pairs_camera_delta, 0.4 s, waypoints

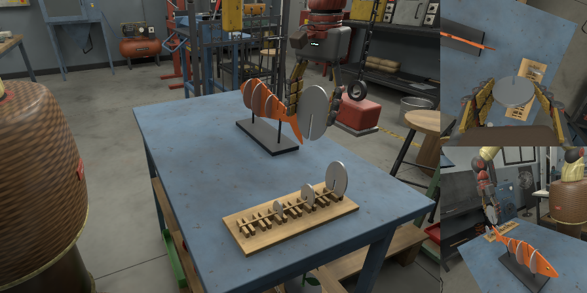R 207 -78 627, 3 87 50, 69 34 -64, 80. Base. Camera 459, -3 -87 -50

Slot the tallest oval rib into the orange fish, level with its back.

position x=-35 y=-106 z=+100 rotation rx=-0.8 ry=-22.5 rz=-12.6 grip=-13
